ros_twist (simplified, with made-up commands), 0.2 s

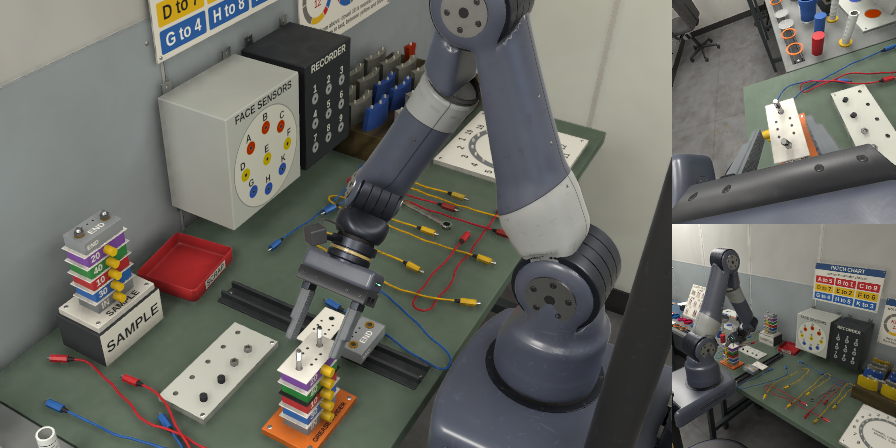R 347 152 149, 0 70 -71, 100 0 0, 61. Base. Camera -93 826 943, 42 -69 -59, -85 -52 1

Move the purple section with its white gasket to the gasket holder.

twist: {linear: {x: -0.003, y: 0.003, z: -0.061}, angular: {x: 0.00, y: 0.00, z: 0.00}}
gripper: {position: 0.061}
cmd_vel: {linear: {x: 0.000, y: 0.000}, angular: {z: 0.00}}
